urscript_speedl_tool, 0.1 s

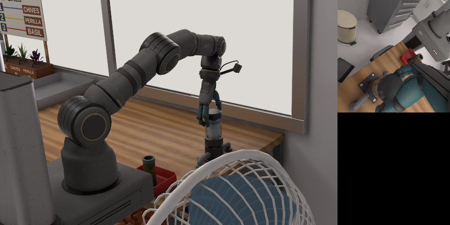R 98 599 1530, 20 94 27, -57 33 -75, 69, tips 13 -2 104, 18 80 105, 3 80 105. Base. Camera 1528, -2 35 93, 100 7 0

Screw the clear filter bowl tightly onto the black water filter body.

speedl(in_tool([0.006, 0.003, 0.002, 0.00, 0.00, 0.00]), a=5)
rq_move(44)
set_thumb([0.000, 0.043, 0.001])
set_index([0.000, -0.029, 0.000])
set_middle([0.000, -0.031, 0.000])
set_base([0.000, 0.000, 0.00])
